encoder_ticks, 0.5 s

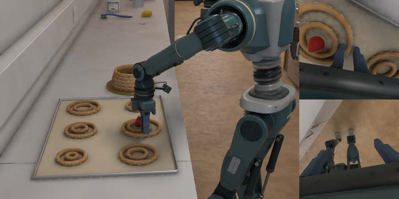R joints 98 50 -82 133 -77 97 -96, 314 -160 221, 0 0 -100, 0 -100 0, 110. L joints 61 112 -94 122 -98 58 -120, 215 497 37, 0 1 -100, -75 66 0, 20. Torso joints 484. Base. Camera -583 1612 689, 53 -76 -37, -82 -57 -1
3161,2618,1112,3558,1173,3147,952,110,2745,3327,976,3431,935,2708,683,20,484,0,0,2048

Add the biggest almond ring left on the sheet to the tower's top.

3161,2618,1112,3558,1173,3147,952,110,2741,3318,970,3426,932,2703,687,20,484,0,0,2048
